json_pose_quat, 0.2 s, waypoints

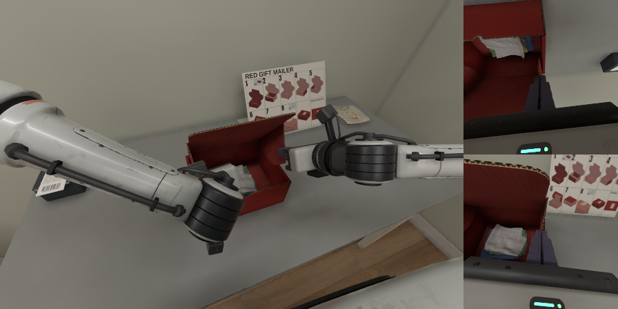R 471 -270 207, 76 3 -64, 0 -100 -4, 2. L 457 -17 209, 76 6 -65, -11 99 -4, 2. Base. Head -16 46. Camera 147 -22 586, 67 -19 -72, -28 -96 0
{"right": {"position": [0.471, -0.270, 0.207], "rotation": [0.020, -0.907, 0.009, -0.421], "gripper": 0.002}, "left": {"position": [0.457, -0.017, 0.209], "rotation": [0.420, -0.060, 0.906, 0.004], "gripper": 0.002}, "base": [0.000, 0.000, 0.000], "head": [-0.280, 0.801]}

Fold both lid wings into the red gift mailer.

{"right": {"rotation": [0.021, -0.907, 0.007, -0.421], "gripper": 0.000}, "left": {"position": [0.457, -0.018, 0.209], "rotation": [0.423, -0.061, 0.904, 0.002], "gripper": 0.020}}
